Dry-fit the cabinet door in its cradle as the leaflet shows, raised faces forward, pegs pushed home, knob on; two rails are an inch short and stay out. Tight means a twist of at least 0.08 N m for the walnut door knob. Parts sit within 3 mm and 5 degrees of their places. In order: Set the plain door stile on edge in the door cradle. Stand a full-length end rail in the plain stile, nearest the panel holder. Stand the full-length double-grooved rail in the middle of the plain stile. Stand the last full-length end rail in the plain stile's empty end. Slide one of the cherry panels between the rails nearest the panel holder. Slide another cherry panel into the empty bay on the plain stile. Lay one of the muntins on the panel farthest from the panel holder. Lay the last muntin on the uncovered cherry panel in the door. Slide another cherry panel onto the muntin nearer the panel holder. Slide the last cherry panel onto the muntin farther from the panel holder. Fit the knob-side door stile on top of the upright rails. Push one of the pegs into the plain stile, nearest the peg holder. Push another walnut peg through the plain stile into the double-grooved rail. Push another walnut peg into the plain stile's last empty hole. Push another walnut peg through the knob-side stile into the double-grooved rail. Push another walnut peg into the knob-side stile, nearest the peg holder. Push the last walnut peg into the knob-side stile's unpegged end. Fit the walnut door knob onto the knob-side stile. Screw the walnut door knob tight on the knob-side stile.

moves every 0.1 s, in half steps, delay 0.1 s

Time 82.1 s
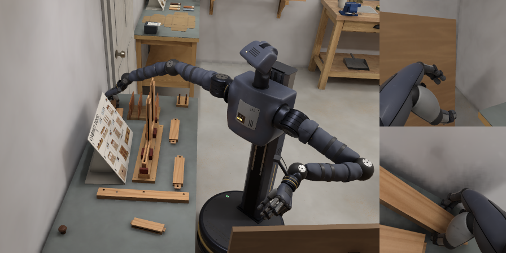C534 R393811757500600500401500517048t515514625i524575626m506577625r490540566l479539560e488732737 L579755495429563469501545589065t515493624i523414625m506414625r490460566l479461559e691749552

Rt504546484i498479494m499479493l501500497
Ri498479494r500500497
Rt504545483i498476494m499477492r500500497l501501498
Rl501500498
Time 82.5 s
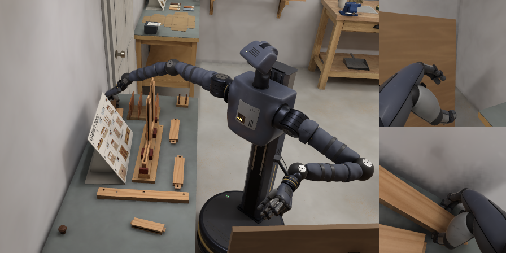C534 R393811757500600500401500517043t515518624i524575625m506575625r490540562l479539556e488732737 L579755495429563469501545589065t515493624i523414625m506414625r490460566l479461559e691749552

Rr500500497l500500498
Rr500500497l500500498
R500496500
R502474498r500501497l500501498
